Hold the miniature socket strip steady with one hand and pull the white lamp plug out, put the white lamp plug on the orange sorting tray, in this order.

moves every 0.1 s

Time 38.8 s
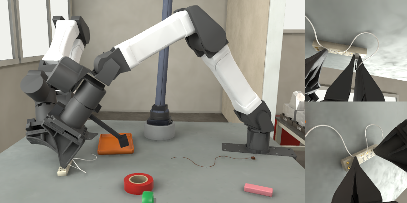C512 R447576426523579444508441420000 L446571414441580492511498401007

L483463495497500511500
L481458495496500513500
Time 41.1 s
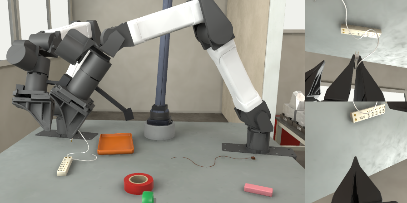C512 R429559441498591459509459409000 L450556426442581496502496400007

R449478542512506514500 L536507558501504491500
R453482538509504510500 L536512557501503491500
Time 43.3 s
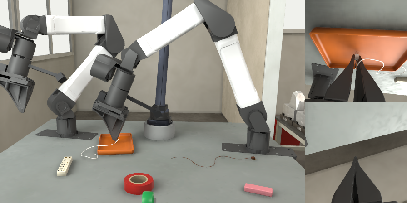C512 R407552459480594472508474404000 L471573465460592502493499400019

hold
L502509500
hold
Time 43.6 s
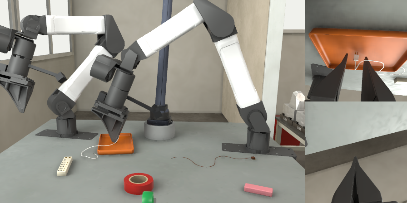C512 R407552459480594472508474404000 L471573465460592501493498400030

L502508500
L502503500
L504496501
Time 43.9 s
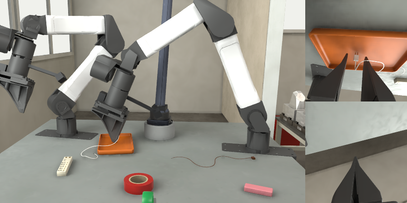C512 R407552459480594472508474404000 L471573465460592501493498400030

L506486500
L508474500
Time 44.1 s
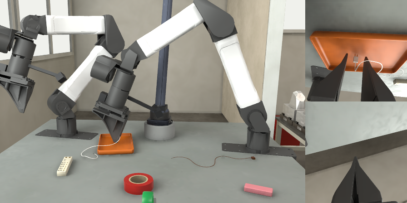C512 R407552459480594472508474404000 L472573465463593501493498400030

L512460500
L517452499
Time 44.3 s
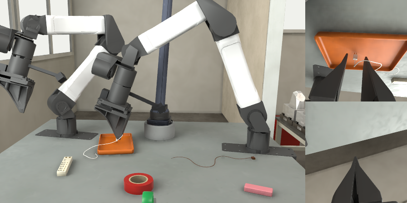C512 R407552459480594472508474404000 L475568465464593501493498400030

L521455498
L522463499
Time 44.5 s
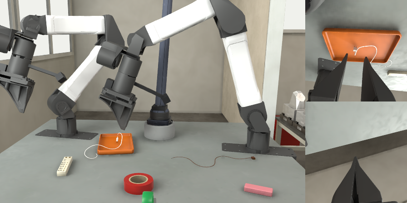C512 R406552459480594472508474404000 L478561464463593501493498400030

L521474499500500502500
L519484499
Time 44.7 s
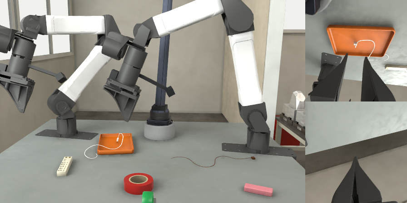C512 R406552459480594472508474404000 L481555464461592501493498400030

L515493499
hold
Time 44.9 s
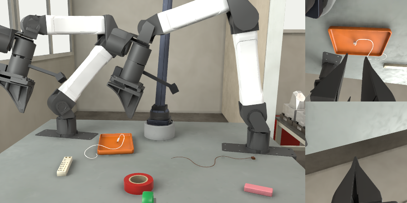C512 R406552459480594472508474404000 L483554464461592501493498400030

L506498500
L505498500
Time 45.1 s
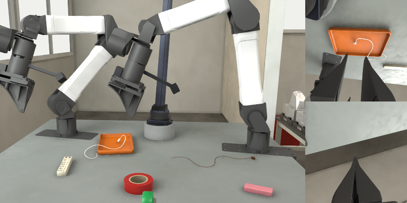C512 R406552459480594472508474404000 L484554464461592501493498400030

hold
hold
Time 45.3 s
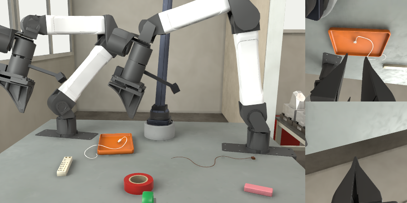C512 R406552459480594472508474404000 L484554464461592501493498400030

hold
hold
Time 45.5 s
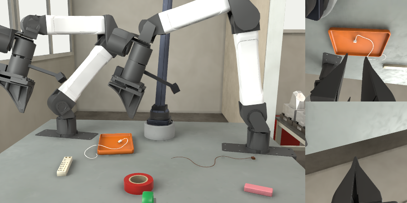C512 R406552459480594472508474404000 L484554464461592501493498400030

hold
hold
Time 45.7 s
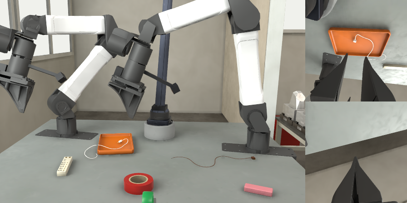C512 R406552459480594472508474404000 L484554464461592501493498400030

hold
hold
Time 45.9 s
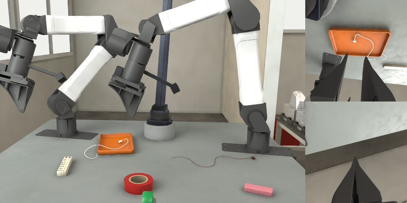C512 R406552459480594472508474404000 L484554464461592501493498400030

hold
hold
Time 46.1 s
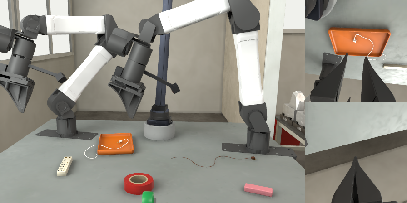C512 R406552459480594472508474404000 L484554464461592501493498400030

hold
hold
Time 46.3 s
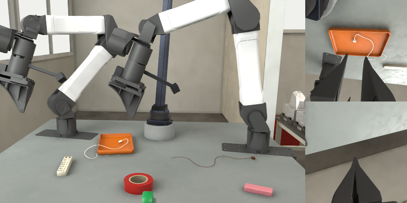C512 R406552459480594472508473404000 L484554464461592501493498400030

hold
hold
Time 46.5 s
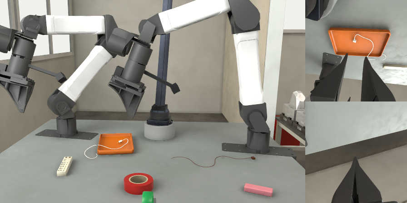C512 R406552459480594472508473404000 L484554464461592501493498400030

hold
hold
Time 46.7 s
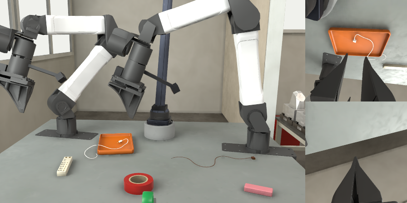C512 R406552459480594472508473404000 L484554464461592501493498400030

hold
hold
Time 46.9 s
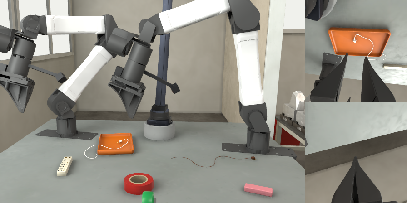C512 R406552459480594472508473404000 L484554464461592501493498400030

hold
hold
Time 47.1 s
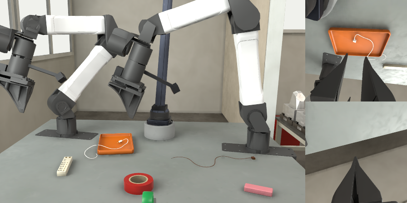C512 R406552459480594472508473404000 L484554464461592501493498400030

done
